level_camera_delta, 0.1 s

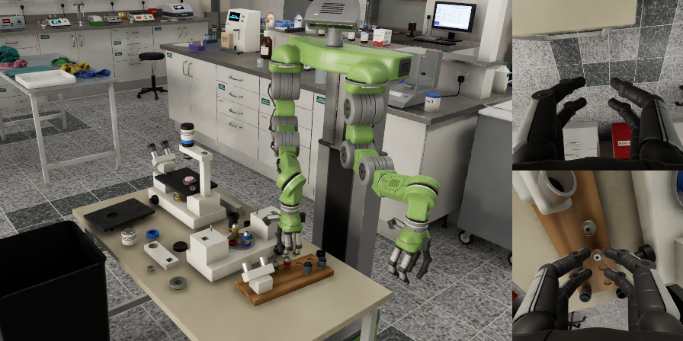R 120 885 1402, 0 100 0, -30 0 95, 18, tips 19 -17 147, 18 17 147, -18 17 147, -18 -17 147. L 437 798 1154, 0 100 0, 85 0 53, 35, tips 18 25 147, 18 -25 147, -18 -25 147, -18 25 147. Base. Camera 976, 1 39 92, 100 -2 0

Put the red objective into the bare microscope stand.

R500526499500500500499t500500500i500500500m500500500r500500500 L500500500t500500500i500500500m500500500r500500500 B500500500
